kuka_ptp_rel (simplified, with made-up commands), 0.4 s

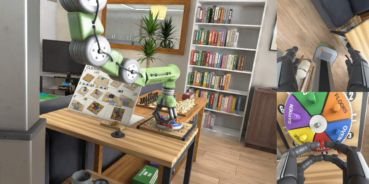R joints 49 13 42 38 142 115 -137, 407 -571 45, -2 2 -100, -64 -77 0, 6, tips 18 -13 130, 18 10 131, -18 6 129, -18 -6 129. L joints 4 -40 87 70 110 159 -142, 409 221 191, 0 1 -100, 37 -93 0, 126, tips 18 74 147, 18 -74 147, -18 -74 147, -18 74 147. Torso joints 767. Base. Camera -670 -316 422, 97 -10 -20, -9 -99 9

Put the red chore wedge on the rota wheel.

R: PTP_REL {A1 -0.06, A2 0.07, A3 0.11, A4 -0.06, A5 -0.10, A6 0.19, A7 -0.04}
R: GRIP(6.8)
R: SET_thumb({thumb_x -0.1, thumb_y -10.6, thumb_z 5.4})
R: SET_index({index_x 0.0, index_y 15.8, index_z 9.0})
R: SET_middle({middle_x 0.0, middle_y 12.9, middle_z 7.4})
R: SET_ring({ring_x 0.0, ring_y -12.9, ring_z 7.4})
